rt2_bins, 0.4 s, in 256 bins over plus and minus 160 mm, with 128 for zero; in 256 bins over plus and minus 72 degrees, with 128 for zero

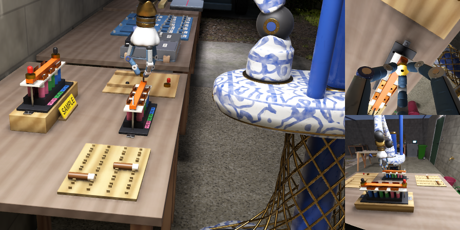R 454 23 122, 0 0 -100, -100 3 0, 19, tips 0 -19 146, 16 9 146, -13 7 146. Base. Camera 265 1389 557, 6 -92 -39, -99 -9 5

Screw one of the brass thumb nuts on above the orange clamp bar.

0 128 128 117 128 128 128 247 128 127 129 129 129 129 126 130 129 128 128 128
